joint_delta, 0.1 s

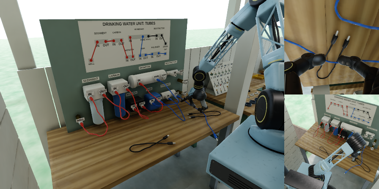R joints 60 40 37 124 -70 32 44, 540 -309 83, 7 -19 -98, 98 -19 11, 26, tips 0 -25 158, 30 125 157, 0 24 160, -30 125 157. Torso joints 535. Base. Camera 8 627 636, 71 -58 -39, -64 -76 -3

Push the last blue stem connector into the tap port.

R480485478521539514652499t500499500i500499500m500500500r500501500 B500500500
